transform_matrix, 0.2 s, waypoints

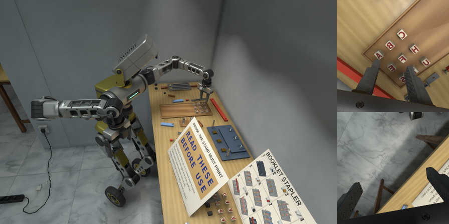R 317 -341 324, 0 0 -100, 0 100 0, 110. L 379 479 125, 1 0 -100, -97 26 -1, 43. Base. Camera 799 -759 1009, -39 67 -63, 85 53 4
right matrix: -1.000 0.000 -0.001 0.317 0.000 1.000 0.002 -0.341 0.001 0.002 -1.000 0.324; gripper: 0.110
left matrix: -0.257 -0.966 0.007 0.379 -0.966 0.257 -0.002 0.479 0.000 -0.008 -1.000 0.125; gripper: 0.043
base: 0.000 0.000 0.000

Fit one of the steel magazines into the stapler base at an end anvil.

right matrix: -1.000 -0.001 0.000 0.317 -0.001 1.000 0.001 -0.341 0.000 0.001 -1.000 0.324
left matrix: -0.460 -0.888 0.003 0.339 -0.888 0.460 0.004 0.520 -0.005 0.000 -1.000 0.123
